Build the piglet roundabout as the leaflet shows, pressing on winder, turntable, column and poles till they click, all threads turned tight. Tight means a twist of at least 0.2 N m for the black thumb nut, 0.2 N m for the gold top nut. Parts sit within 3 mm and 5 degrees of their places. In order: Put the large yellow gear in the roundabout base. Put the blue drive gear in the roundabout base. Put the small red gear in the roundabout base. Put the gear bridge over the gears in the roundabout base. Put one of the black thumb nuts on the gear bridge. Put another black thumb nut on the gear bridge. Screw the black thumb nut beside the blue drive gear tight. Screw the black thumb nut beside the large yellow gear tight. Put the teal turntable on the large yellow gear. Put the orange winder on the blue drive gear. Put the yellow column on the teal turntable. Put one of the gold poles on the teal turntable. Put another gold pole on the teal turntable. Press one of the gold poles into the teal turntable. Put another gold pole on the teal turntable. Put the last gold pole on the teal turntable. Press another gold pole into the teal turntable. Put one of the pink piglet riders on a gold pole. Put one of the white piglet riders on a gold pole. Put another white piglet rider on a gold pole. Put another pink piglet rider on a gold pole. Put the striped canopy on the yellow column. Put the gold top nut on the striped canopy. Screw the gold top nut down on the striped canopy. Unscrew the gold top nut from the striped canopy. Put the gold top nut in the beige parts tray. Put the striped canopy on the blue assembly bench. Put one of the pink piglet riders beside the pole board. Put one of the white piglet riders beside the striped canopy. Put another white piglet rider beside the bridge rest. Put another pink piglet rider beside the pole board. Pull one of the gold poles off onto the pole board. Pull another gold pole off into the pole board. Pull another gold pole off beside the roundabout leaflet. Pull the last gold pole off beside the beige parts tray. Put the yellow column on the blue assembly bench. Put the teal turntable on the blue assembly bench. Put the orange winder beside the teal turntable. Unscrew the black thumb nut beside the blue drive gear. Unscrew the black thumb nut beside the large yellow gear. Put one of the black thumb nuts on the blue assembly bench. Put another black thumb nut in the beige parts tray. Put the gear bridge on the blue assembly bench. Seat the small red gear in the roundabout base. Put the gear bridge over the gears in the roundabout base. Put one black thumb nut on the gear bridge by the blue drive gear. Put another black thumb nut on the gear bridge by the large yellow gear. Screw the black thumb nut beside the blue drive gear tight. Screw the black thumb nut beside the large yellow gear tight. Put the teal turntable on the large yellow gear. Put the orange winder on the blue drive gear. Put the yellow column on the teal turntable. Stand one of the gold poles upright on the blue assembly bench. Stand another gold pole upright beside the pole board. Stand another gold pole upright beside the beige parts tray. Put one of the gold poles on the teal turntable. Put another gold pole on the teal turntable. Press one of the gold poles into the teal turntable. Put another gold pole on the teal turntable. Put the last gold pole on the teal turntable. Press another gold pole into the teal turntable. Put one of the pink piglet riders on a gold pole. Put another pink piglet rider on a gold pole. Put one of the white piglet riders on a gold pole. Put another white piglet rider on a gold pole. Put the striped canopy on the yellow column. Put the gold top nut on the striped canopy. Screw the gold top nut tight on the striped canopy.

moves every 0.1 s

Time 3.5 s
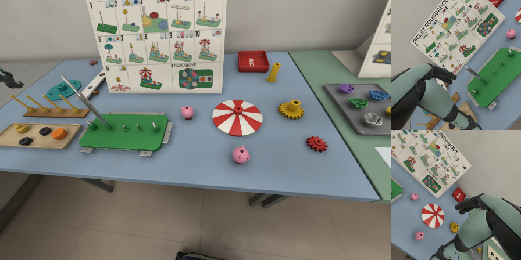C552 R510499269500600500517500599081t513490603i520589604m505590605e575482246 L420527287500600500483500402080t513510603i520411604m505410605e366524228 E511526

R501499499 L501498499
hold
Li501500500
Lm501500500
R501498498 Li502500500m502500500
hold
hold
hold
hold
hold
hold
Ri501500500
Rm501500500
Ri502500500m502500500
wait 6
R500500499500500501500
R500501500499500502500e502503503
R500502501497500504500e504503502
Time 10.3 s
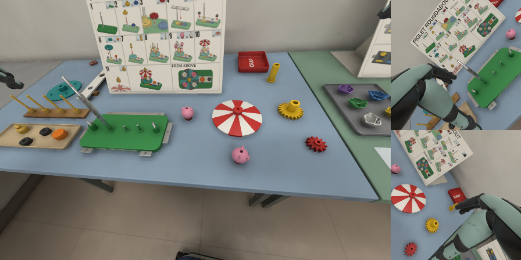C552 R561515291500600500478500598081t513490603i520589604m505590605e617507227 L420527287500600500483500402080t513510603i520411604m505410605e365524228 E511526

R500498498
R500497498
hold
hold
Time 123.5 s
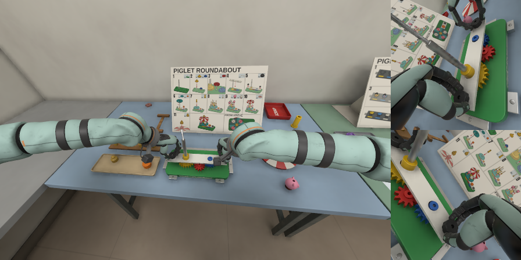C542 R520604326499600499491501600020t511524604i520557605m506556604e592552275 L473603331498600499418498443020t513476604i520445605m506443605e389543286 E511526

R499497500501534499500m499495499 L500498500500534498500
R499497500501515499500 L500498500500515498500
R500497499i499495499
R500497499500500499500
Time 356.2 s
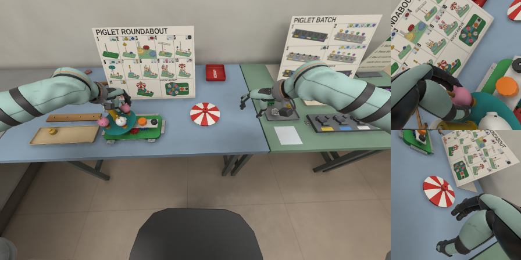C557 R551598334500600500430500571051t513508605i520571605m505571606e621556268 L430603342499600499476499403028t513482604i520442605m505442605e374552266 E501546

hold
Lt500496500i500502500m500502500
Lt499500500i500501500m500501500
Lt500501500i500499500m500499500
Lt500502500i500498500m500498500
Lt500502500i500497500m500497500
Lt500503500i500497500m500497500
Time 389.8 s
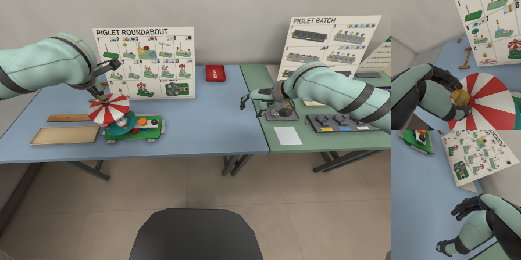C557 R551599334500600500430500571051t513508605i520571605m505571606e621556268 L423581334503600505578501437030t512482605i520440606m505439605e379539273 E501546

L500498499496500503500i500506500m500505500
L500499499497500502500t500499500i500501500m500501500
L500499499499503500500t501496499i499502499m500502499
L500499498499522500500t501491497i499505498m500504498
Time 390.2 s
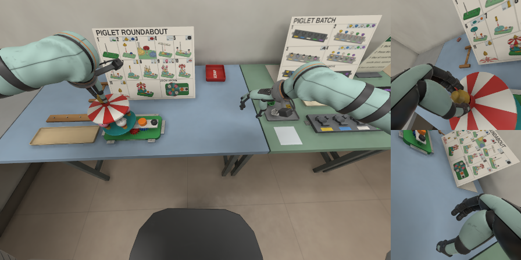C557 R550599334500600500430500571051t513508605i520571605m505571606e621556268 L422581334500600500577500436022t513478605i520443606m505442605e379538274 E501546

L500499498500543500500t501489497
L499499498500553499500t500492498
L500498498500555500500t500492498i499505499m500504499
L500498499501555500500t500491497i499506498m500505498
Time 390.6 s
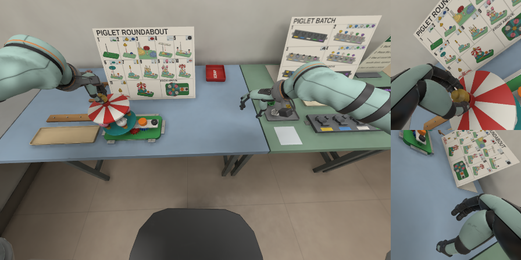C557 R551599334500600500430500571051t513508605i520571605m505571606e622556268 L423582334500600499514499401020t513476604i520444605m505443605e371541260 E501546

L500498499501555499500t500490497m500506498
L500498499500554499500
L501498500500554499500i499506499
L501498500500554499500
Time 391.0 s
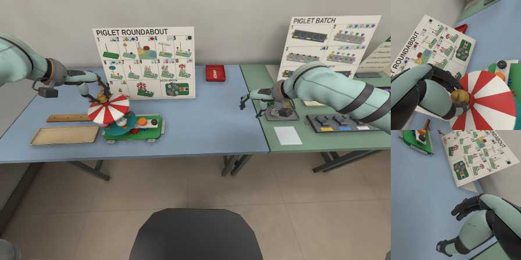C557 R551599334500600500430500571051t513508605i520571605m505571606e621556268 L422582334499600499437499423020t513476604i520444605m505443605e369543255 E501546

L501498499500554499500
L501498499500554499500
L502498499500551499500
L502498499500532500500
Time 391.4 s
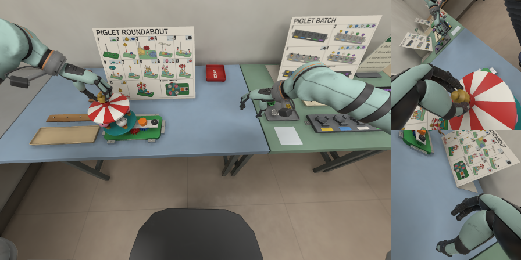C557 R551599334500600500430501571051t513508605i520571605m505571606e622556268 L422582334501600500400501492020t513477604i520445605m505444604e375552267 E501546

L502498498500511501500
R501498498 Lt499488497m500503499
hold
Lt499491498i500503499m500502499
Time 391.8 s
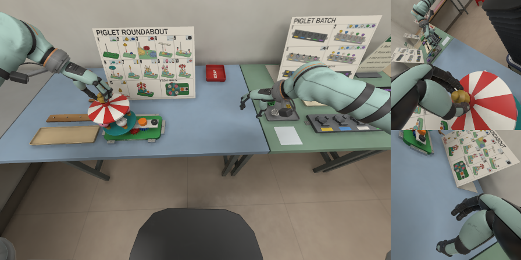C557 R551599334500600500430500571051t513508605i520571605m505571606e622556268 L422582334501600500400501502020t513477604i520445605m505444605e377552269 E501546

L501498499500497500500t500497500i500501500m500501500
L501498499500491500500t501500500i500499500m500499500
L501498499500473501500t501501500i500499500
L501498498499456501500t501502500i500498500m500498500
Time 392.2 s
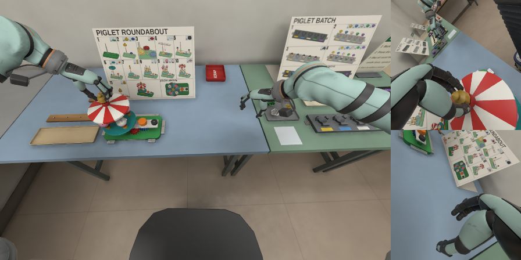C557 R551599334500600500430500571051t513508605i520571605m505571606e621556268 L422581334500600500402500481023t512479605i520444605m505443605e374551265 E501546

L500498498500449500500t501502500i500497500m500497500
L500498499501447500500m500498500
L501499499501447500500
L501499499501447499500t500501500i500498500m500499500
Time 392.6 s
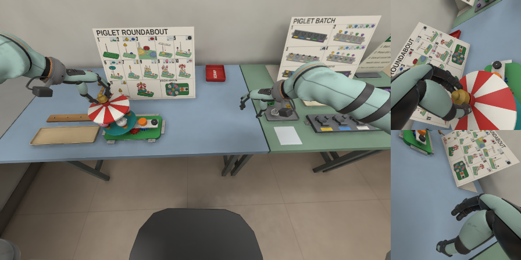C557 R551599334500600500430500571051t513508605i520571605m505571606e621556268 L422582334499600499444499417027t513481605i520441605m505441605e369541254 E501546

L501498499501447499500t500501500
L501498499501446500500m501498500
L500498499501446501500i500499500
L500498499501446501500
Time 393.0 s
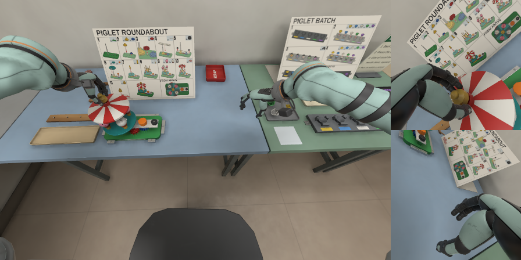C557 R551599334500600500430500571051t513508605i520571605m505571606e621556268 L423582334501600499521499402029t513481604i520440605m505439605e371540260 E501546

L500497500501446501500
L500497500501451502500t499501500
L500497500501470502500
L500497500501489502500
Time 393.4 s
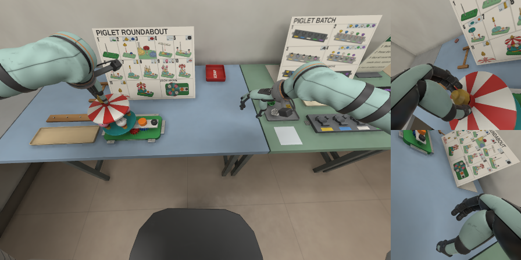C557 R550599334500600500430500571051t513508605i520571605m505571606e621556268 L422582334501600501577500436030t513482605i520439605m506439605e379538273 E501546

hold
hold
L500498498499500500500t500497500i500502500m500502500
Lt500495500i500505500m500504500
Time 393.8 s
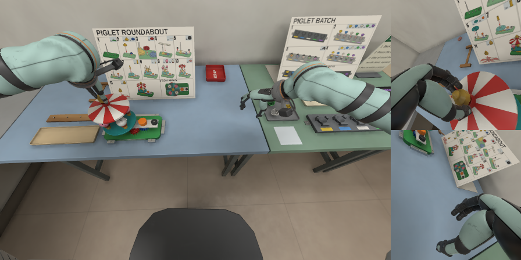C557 R551599334500600500430500571051t513508605i520571605m505571606e621556268 L422581334500600500578500438030t512482605i520439605m506439605e380538275 E501546

L500498499499500500500t500495500
L500499498499504500500t500495500i500505500m500504500
L501499498500523500500t500497500i499500500m500504500
L501499498500543500500t500496499i499503499m500501500
